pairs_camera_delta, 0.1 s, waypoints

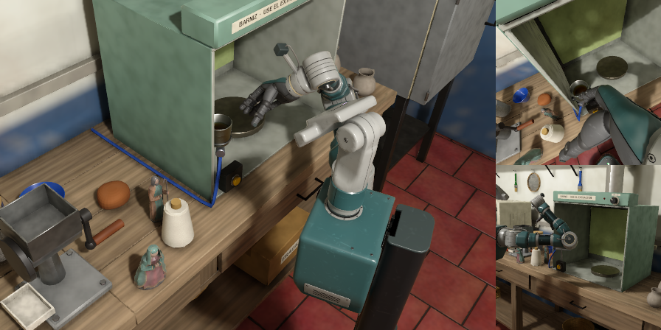R 5 -128 1362, -67 73 17, -22 -41 89, 96, tips 15 -12 123, 21 106 124, 4 106 125, -13 107 122, -28 104 102. Camera 1183, 5 -74 -67

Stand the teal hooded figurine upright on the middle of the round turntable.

position x=+5 y=+10 z=-18 rotation rx=-0.2 ry=-0.3 rz=-1.2
